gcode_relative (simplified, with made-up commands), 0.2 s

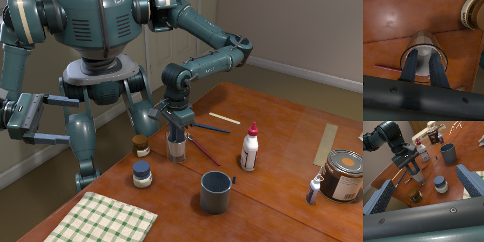R 446 -149 217, 27 94 -19, 93 -31 -22, 110. L 433 132 70, -1 0 -100, -98 -22 1, 22. Camera 1106 -120 633, -77 30 -57, 37 93 0

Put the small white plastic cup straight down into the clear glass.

T2 G91 G1 X-0.6 Y-0.7 Z-9.2 A0.0 B0.0 C0.0 S22.7
